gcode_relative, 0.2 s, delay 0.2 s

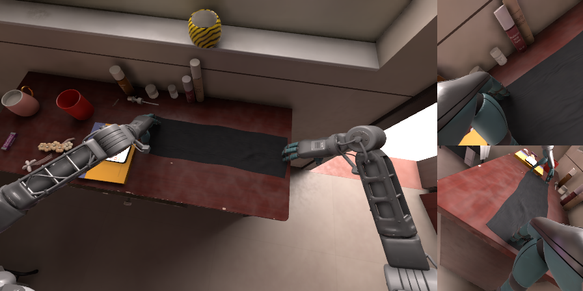R 466 -255 780, 0 -10 -100, 2 100 -10, 96, tips 15 -12 123, 21 106 124, 4 107 125, -12 107 122. L 475 313 773, 2 0 -100, -100 2 -2, 96, tips 16 9 122, 21 -105 125, 4 -106 125, -13 -107 122. Camera 216 10 1450, 36 6 -93, 17 -99 0

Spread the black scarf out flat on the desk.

T1 G91 G1 X-9.1 Y9.8 Z18.7 A2.0 B-0.1 C-0.8 S71.4
T1 M100 (thumb) 0.1 9.0 0.3
T1 M100 (index) -0.1 -6.1 0.5
T1 M100 (middle) 0.0 -4.9 0.2
T1 M100 (ring) 0.0 -6.6 0.1
T2 G91 G1 X6.9 Y-3.4 Z20.8 A0.0 B0.3 C-7.4 S68.1
T2 M100 (thumb) -0.9 -1.5 -0.9
T2 M100 (index) 0.0 2.5 0.0
T2 M100 (middle) -0.2 5.3 -0.1
T2 M100 (ring) 0.1 6.6 0.1
